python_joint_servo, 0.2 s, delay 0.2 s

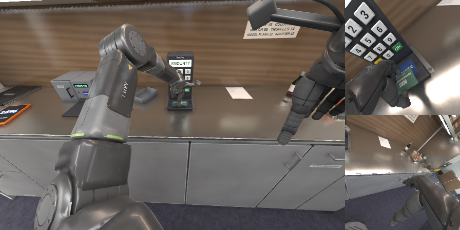R joints 130 9 -80 99 -87 100 -90, 366 58 307, 0 0 -100, 100 0 0, 96, tips 15 -12 123, 21 106 124, 4 106 125, -13 107 122, -28 104 102. L joints -44 143 -3 76 108 -28 66, 555 555 49, 0 0 -100, -71 -70 0, 30, tips 16 -17 107, 16 -79 108, 6 -45 64, -10 -42 57, -22 -42 52. Torso joints 296. Camera 70 68 472, 53 61 -60, 74 -67 -3
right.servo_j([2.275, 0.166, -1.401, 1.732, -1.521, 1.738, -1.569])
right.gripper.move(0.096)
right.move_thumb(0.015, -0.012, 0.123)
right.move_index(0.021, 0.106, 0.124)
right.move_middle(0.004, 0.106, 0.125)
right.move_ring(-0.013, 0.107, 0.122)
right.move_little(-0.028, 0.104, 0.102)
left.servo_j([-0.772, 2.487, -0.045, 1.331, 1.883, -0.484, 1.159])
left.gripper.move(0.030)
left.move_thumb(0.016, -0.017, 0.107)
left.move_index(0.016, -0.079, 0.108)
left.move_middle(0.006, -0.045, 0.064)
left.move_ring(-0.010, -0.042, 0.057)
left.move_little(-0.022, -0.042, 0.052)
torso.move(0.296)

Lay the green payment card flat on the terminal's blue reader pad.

right.servo_j([2.275, 0.165, -1.401, 1.732, -1.521, 1.738, -1.569])
left.servo_j([-0.874, 2.418, 0.086, 1.207, 1.859, -0.538, 1.085])
left.gripper.move(0.015)
left.move_thumb(0.015, -0.020, 0.107)
left.move_index(0.017, -0.073, 0.107)
left.move_ring(-0.011, -0.043, 0.057)
left.move_little(-0.021, -0.041, 0.052)
